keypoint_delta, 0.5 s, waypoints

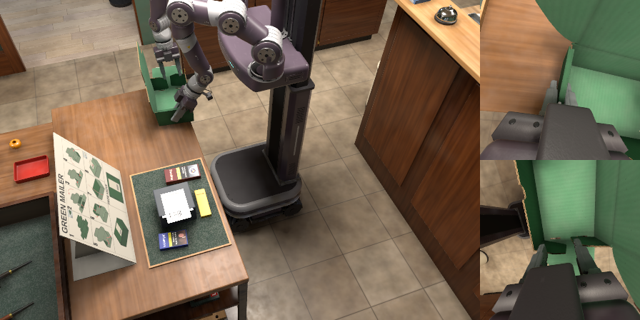R -282 1187 1418, 11 98 -18, -95 5 -31, 54. L -254 1227 1208, -55 81 -18, -27 3 96, 14. Base. Camera 1270, 0 78 63, 100 0 0

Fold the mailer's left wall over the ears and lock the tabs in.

R500503499505500501496500499 L498511500496500510506499482 B500500500
